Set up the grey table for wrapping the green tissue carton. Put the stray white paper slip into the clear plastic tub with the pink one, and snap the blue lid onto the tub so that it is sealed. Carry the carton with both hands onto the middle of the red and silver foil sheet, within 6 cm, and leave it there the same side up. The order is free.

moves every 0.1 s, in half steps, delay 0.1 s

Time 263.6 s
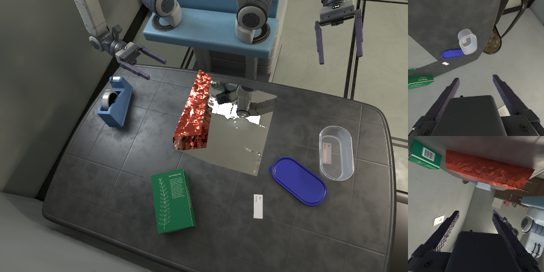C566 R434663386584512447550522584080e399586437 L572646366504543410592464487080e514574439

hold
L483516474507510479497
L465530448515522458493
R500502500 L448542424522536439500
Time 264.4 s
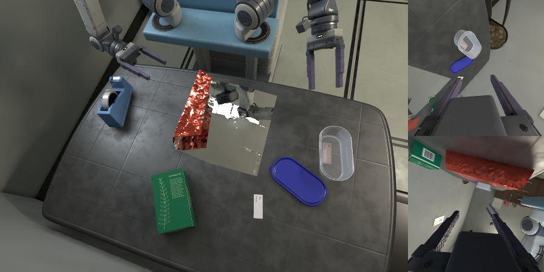C566 R434663386584512446550522584080e399586437 L559657345503558418552430452066e518574439

L436550409526556434496
L438550407524558436500
L438548409524558438496
L443546417521556445500
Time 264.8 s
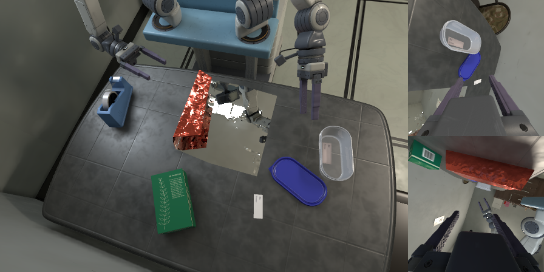C566 R434663386584512446551522584080e399586437 L549665331501568427508427432058e523574430

L448540424518552453500
L455536431517550459496
L457534435517548461500
L458532437515548464500
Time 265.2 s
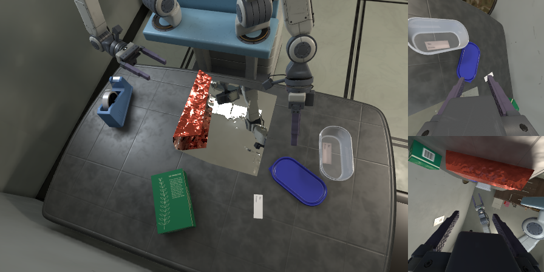C566 R434663386584512446551521584080e399586437 L540673317500577436464440429054e526577415

L453534433515552464496
L448540424519560459500
L443546415521568457497
L440548411521572457500
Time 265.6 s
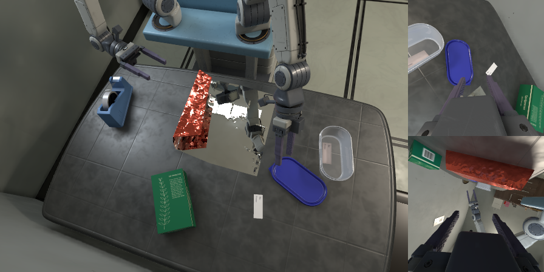C566 R434663386584512446551522584080e399586437 L531679304499583445429460442047e525582401

L440548411521576459496
L438548411521578461500
L443546417520574467497
L448538426517566474500
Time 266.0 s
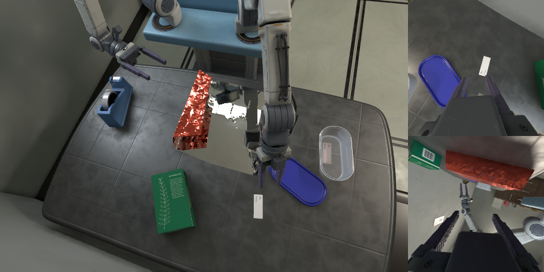C566 R434663386584512446551521584080e399586437 L518690286498592460402491485040e520599378

L462528442512550480500
L475516465507532489500
L488508481501516496500
hold
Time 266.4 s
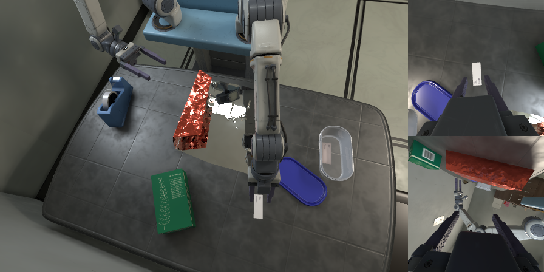C566 R434663386584512446550521584080e399586437 L513693279497594466400500508040e517608370

hold
hold
hold
L499526490500500500500
L497550480
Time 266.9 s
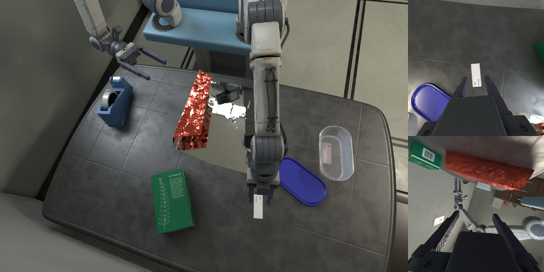C566 R434663386584512446550522584080e399586437 L513694278497594466400500509040e517609369

R500500500 L497562478
L498550484
L499536492
L499528496
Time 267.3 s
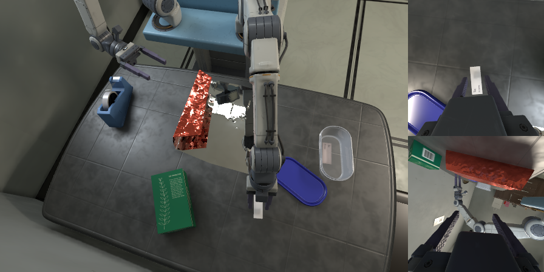C566 R434663386584512446550521584080e399586437 L512703275497594466400500509040e517616365

L500516498
hold
hold
L500500500
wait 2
L500502500
L500504500
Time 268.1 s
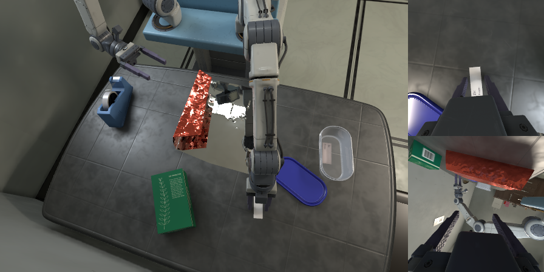C566 R434663386584512446550521584080e399586437 L512706274497594466400500509040e517618364

L500506500
hold
L500504500
L500504500500500500492
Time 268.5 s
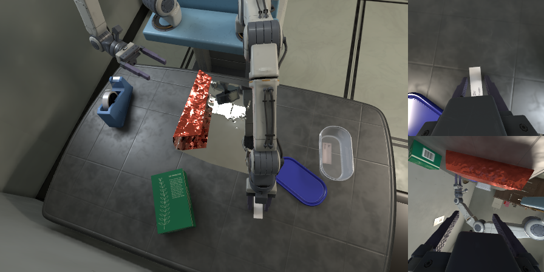C566 R434663386584512446550522584080e399586437 L512707274497594466400500509040e517618364

hold
hold
hold
L500506500500500500492
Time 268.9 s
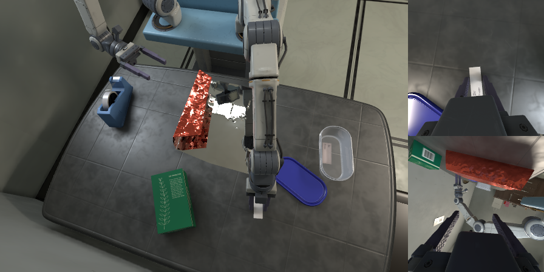C566 R434663386584512446550522584080e399586437 L512707274497594466400500509032e517618364

hold
L500506500500500500490
hold
L502506500500500500492
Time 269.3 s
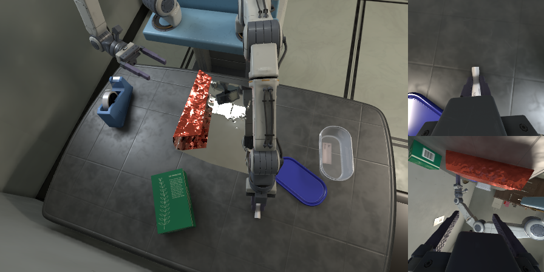C566 R434663386584512446550522584080e399586437 L512707274497594466400500509015e517618364

hold
hold
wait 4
L500506502502500500495
hold
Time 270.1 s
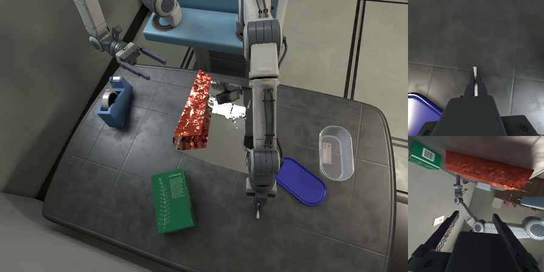C566 R434663386584512446550522584080e399586437 L512707274497594465400500509006e517618364

hold
hold
L500504500
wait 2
L500478502
L505454505
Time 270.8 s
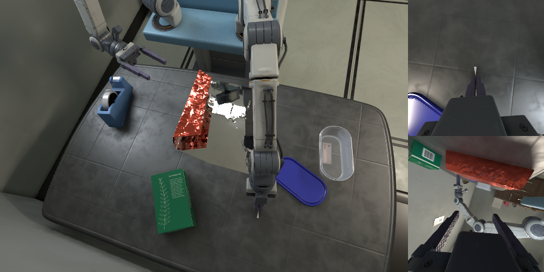C566 R434663386584512446550522584080e399586437 L512707274497594466400500509002e517619364

L525430519500496500500
L549432536502490500500
L577448553502484500500
L595466562502480500500
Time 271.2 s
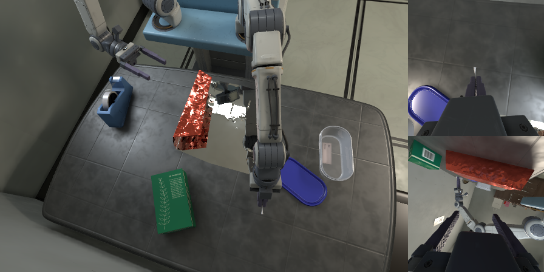C566 R434663386584512447550521584080e399586437 L516697277498594466400500507002e519611368

L606478569504476499500
L610480571504476499500
L610482571504476499500
L610482572504476499500
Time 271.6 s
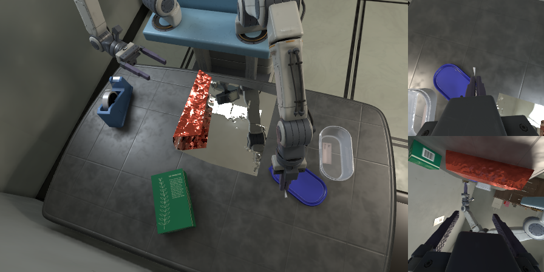C566 R434663386584512447550521584080e399586437 L537692291503595468400500491002e528599378

L610482572502476498500
L610482572502476498500
L610482571502476498500
L608482569502476498500
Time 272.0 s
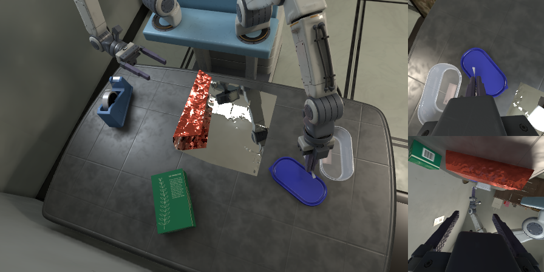C566 R434663386584512447550521584080e399586437 L554689302507595469402500478002e533594385

L597484562502480498500
L579486552502482500500
L553492536502488500500
L529494518
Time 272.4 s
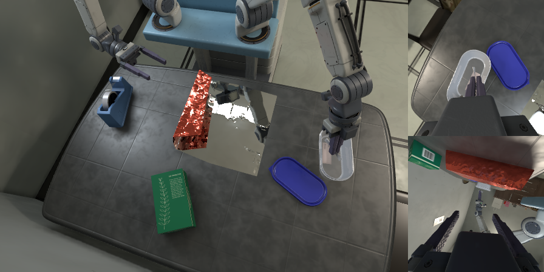C566 R434663386584512447550521584080e399586437 L574686315512595471406501465002e540590392

L511498507
hold
L502500500
hold
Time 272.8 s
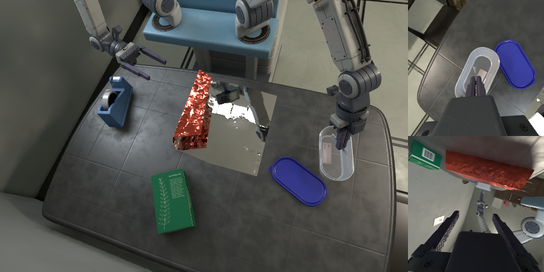C566 R434663386584512446550521584080e399586437 L576685316513595472407502463002e540590393

hold
L502530498500498500500
L503562494
L505586489
L504584487
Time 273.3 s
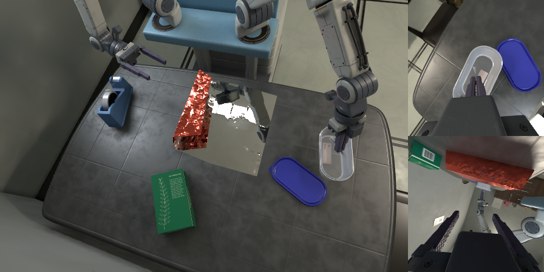C566 R434663386584512446550521584080e399586437 L577694315513595472407502463002e542593389

L505570489
L503550492500500500518
L501528496
L502510498
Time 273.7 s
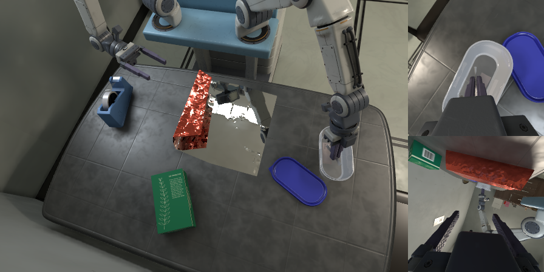C566 R434663386584512446550521584080e399586437 L577704313513595472407502463017e544598384

hold
hold
hold
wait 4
R528508480497500508495 L498484502
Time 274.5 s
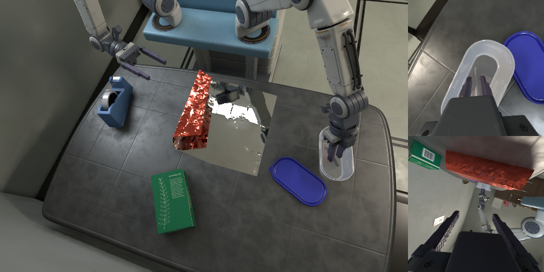C566 R434663386584512446550521584080e399586437 L577704313513595472407502463020e545599383

R555516459492500519489 L497468504
R581520439489500528500 L497452506
R588520432488500530493 L495448509
R593518427488500532500 L495444511
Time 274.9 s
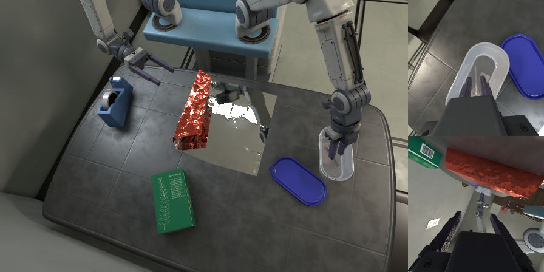C566 R446666377582521446546533582062e409584432 L577697314513595472407502463020e543595387

R595516427488500532494 L495446509500498500500
R597512427488498534500 L489450495497486504500
R597512427488498534494 L483458478495474511496
R595512425488498534500 L479472464494462515500
